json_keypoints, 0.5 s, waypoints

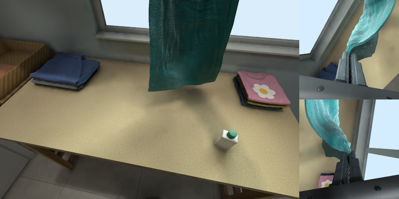R 556 -220 582, 35 34 -88, 89 19 42, 4. L 513 -16 581, 46 -16 -87, -89 -19 -43, 3. Base. Head 0 50. Camera 117 -1 520, 64 0 -77, 0 -100 0
{"right": {"points": [514.6, -260.1, 687.4, 545.8, -222.0, 577.3, 566.9, -217.5, 587.4]}, "left": {"points": [458.4, 3.4, 686.3, 502.7, -18.5, 576.4, 523.5, -14.1, 586.3]}, "base": [0.0, 0.0, 0.000], "head": [0.001, 0.873]}

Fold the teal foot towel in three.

{"right": {"points": [523.8, -210.3, 683.8, 571.3, -173.9, 579.2, 590.0, -171.6, 590.9]}, "left": {"points": [493.5, 75.7, 683.4, 547.7, 50.3, 578.8, 567.3, 52.6, 590.9]}}
